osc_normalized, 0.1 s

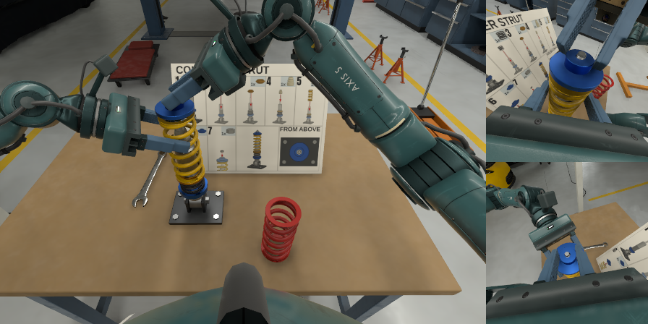R 463 113 324, 5 81 -58, 100 -6 0, 31. L 463 120 243, 28 -84 -46, -95 -31 0, 64. Base. Head 0 45. Camera 111 0 521, 71 0 -71, 0 -100 0

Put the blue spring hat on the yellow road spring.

[0.000, 0.000, -0.007, -0.001, 0.002, -0.011, 1.00, 0.000, 0.000, 0.000, 0.000, 0.000, 0.000, 0.01, 0.000, 0.000, 0.000, 0.000, 0.000]
